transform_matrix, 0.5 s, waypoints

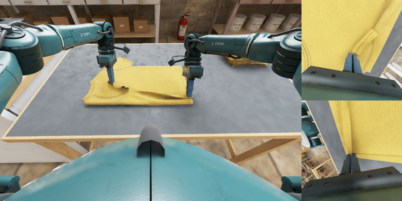R 465 -171 870, -57 0 -82, 82 0 -57, 4. L 554 190 874, -35 0 -94, -94 -1 35, 3. Base. Head 0 52. Camera 105 0 1280, 62 0 -79, 0 -100 0
right matrix: 0.005 0.820 -0.573 0.465 1.000 -0.002 0.005 -0.171 0.003 -0.573 -0.820 0.870; gripper: 0.004
left matrix: 0.009 -0.936 -0.351 0.554 -1.000 -0.011 0.002 0.190 -0.005 0.351 -0.937 0.874; gripper: 0.003
base: 0.000 0.000 0.000
head: 0.000 0.906

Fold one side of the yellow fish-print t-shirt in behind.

right matrix: 0.005 0.819 -0.573 0.466 1.000 -0.003 0.005 -0.171 0.002 -0.573 -0.819 0.869; gripper: 0.000
left matrix: 0.010 -0.939 -0.345 0.558 -1.000 -0.010 -0.002 0.190 -0.002 0.345 -0.939 0.870; gripper: 0.005
